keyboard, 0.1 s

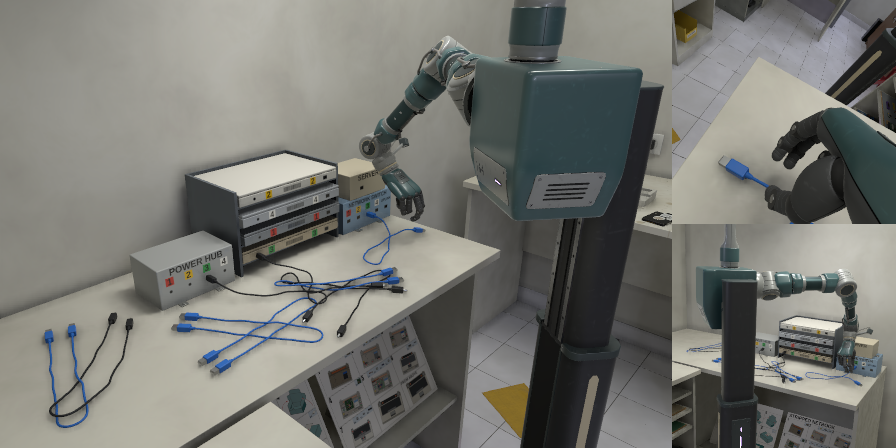R 206 565 1444, 10 98 17, 68 6 -73, 25, tips 15 27 124, 24 67 125, 6 66 125, -10 40 66, -22 39 59. Base. Camera 639, 0 38 92, 100 1 0

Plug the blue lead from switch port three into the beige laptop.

> d3 f3 w3 x1
